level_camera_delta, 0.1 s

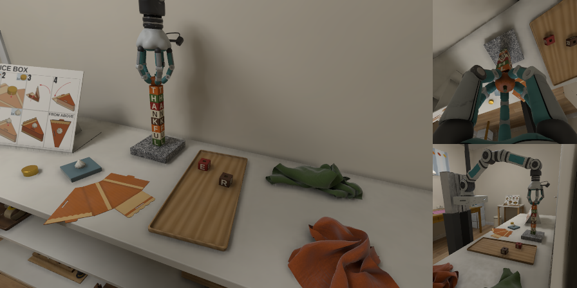R -192 155 759, 0 100 0, -17 0 -99, 32, tips 0 -23 147, 23 -7 147, 14 20 147, -15 19 147, -22 -7 147. Base. Camera 431, 3 45 89, 100 -7 0

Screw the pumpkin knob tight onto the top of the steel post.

R499500500500501500501t500499500i501500500m500501500r500501500l499500500 B500500500
